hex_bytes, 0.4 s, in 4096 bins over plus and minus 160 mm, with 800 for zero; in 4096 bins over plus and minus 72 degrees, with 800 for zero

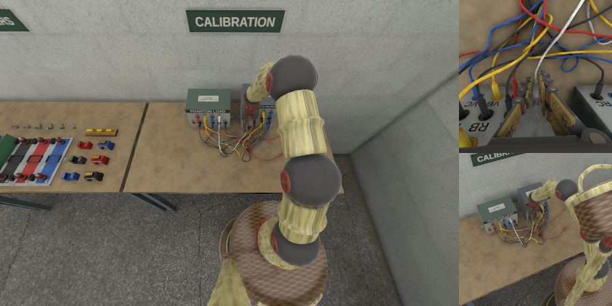R 110 866 636, 0 100 9, -100 0 -2, 13. Base. Camera 925, 0 88 47, 100 0 0

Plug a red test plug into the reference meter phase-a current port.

80780077F800800800D80800800800
